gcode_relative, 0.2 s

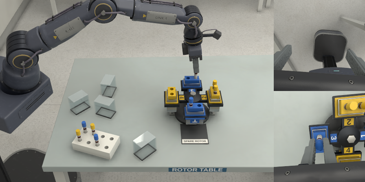R 396 -747 165, 4 -11 -99, -91 -42 1, 15. L 434 185 362, 0 0 -100, 0 -100 0, 110. Base. Camera -719 -1106 1015, 67 38 -64, 45 -89 -5

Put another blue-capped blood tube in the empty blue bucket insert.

T1 G91 G1 X0.2 Y0.0 Z-13.9 A0.0 B0.0 C0.0 S7.3
